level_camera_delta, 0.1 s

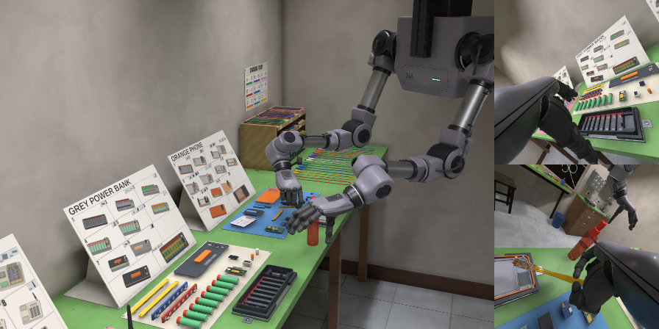R 152 687 1679, 4 99 -10, 30 -11 -95, 0, tips 15 35 109, 21 54 110, 5 45 63, -12 43 56, -28 40 51. L 155 589 1261, -41 91 -8, 90 42 14, 96, tips 15 12 123, 26 -105 124, 5 -106 125, -16 -106 122, -40 -102 103. Base. Camera 758, -1 30 96, 100 2 0

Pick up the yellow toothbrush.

R481482472491498497501t502509495i500495498m500500500r500500500l500500500 L493504525501518500500t500500500i500500500m500500500 B500500500
